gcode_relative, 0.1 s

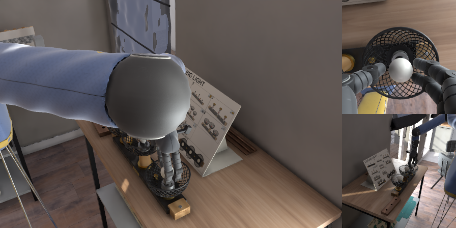R 563 -391 131, 0 0 -100, -18 -98 0, 50, tips 0 -37 177, 15 35 179, -15 36 178. Base. Camera 179 -1085 877, 42 72 -55, 86 -51 -2

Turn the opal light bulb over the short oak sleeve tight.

G91 G1 X0.0 Y0.0 Z0.0 A0.0 B0.1 C10.2 S40.2
M100 (index) 0.0 -1.2 0.5
M100 (middle) 0.0 -1.2 0.4
